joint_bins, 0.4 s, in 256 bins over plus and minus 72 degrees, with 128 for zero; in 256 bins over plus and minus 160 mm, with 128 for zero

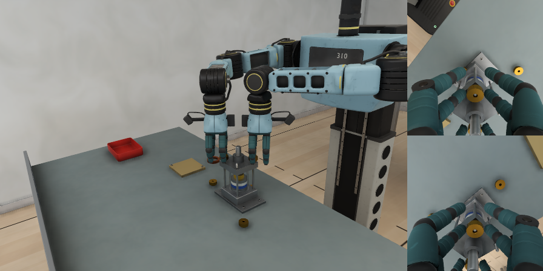R joints 87 10 -85 60 -95 93 0, 566 -46 143, -1 0 -100, -65 -76 1, 25, tips 19 -21 131, 19 20 131, -19 22 131, -19 -21 131. L joints 94 21 -95 90 -86 87 112, 480 40 144, 0 0 -100, 71 70 0, 25, tips 18 21 131, 19 -20 131, -19 -21 131, -19 22 131. Torso joints 716. Base. Camera 1025 622 530, -49 -79 -37, -83 55 -6

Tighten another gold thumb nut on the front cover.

129 124 127 123 129 127 63 39 128 132 128 128 125 128 128 123 128 128 131 128 128 125 127 127 128 128 190 37 128 124 128 128 132 128 128 131 128 128 123 128 128 128 128 128
